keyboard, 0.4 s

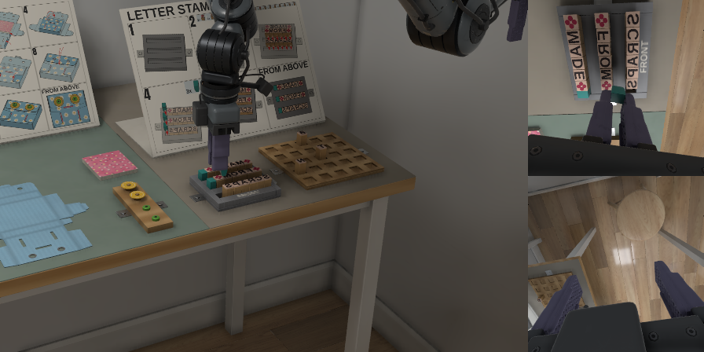R 494 477 1452, 0 100 0, 51 0 -86, 94. L -49 717 1425, 0 100 0, 30 0 -95, 15. Base. Camera 794, 2 46 89, 100 -5 0

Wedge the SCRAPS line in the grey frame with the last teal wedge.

L> a1 f6 s25 q11 x7
